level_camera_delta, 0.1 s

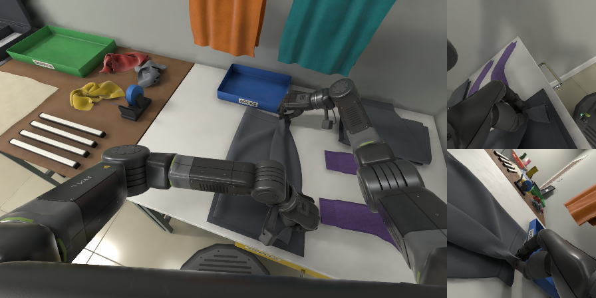R 228 591 541, -13 96 26, -93 -21 29, 0, tips 18 39 124, 22 54 127, 7 49 127, -12 47 122, -28 49 110. L 189 589 138, 0 100 0, -96 0 27, 0, tips 14 -38 125, 21 -52 126, 4 -51 126, -12 -47 122, -28 -49 110. Base. Head 3 56. Camera 1433, 0 83 55, 100 0 0

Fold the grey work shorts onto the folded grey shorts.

R502504499500500500501t501535482i497477489m498488493l500500500 L501507497t505465482i498521490m500510495r500500500l500500500 B500500500
